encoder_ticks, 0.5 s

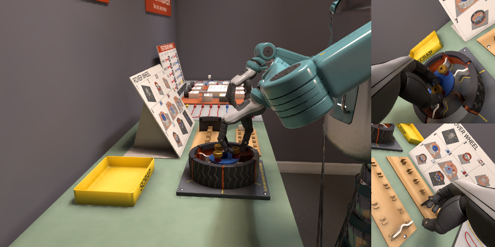R joints -12 47 19 125 57 -72 -5, 381 -375 108, 0 0 -100, 94 34 0, 24, tips 15 27 124, 24 66 125, 6 66 125. L joints 65 21 -92 118 23 -103 106, 402 51 80, 0 -1 -100, -97 -23 0, 17, tips 14 -31 124, 23 -63 125, 5 -63 125. Torso joints 341. Base. Camera 421 888 387, 13 -95 -27, -99 -13 -2
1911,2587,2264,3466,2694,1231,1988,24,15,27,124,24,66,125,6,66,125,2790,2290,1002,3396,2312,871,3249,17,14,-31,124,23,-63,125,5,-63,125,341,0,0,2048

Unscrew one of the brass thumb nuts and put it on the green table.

1911,2587,2263,3466,2694,1232,1988,24,15,27,124,24,66,125,6,66,125,2778,2269,1018,3377,2314,825,3285,2,15,-40,121,23,-59,124,5,-59,123,341,0,0,2048
